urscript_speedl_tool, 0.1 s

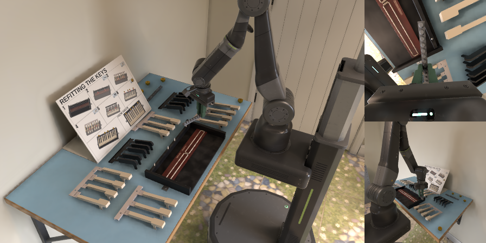R 94 911 1185, 1 100 1, -65 0 76, 13. Base. Camera 1004, 1 63 78, 100 -1 0

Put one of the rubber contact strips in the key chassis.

speedl(in_tool([0.180, -0.107, 0.049, 0.00, -0.02, -0.97]), a=5)
rq_move(255)
set_base([0.000, 0.000, 0.00])
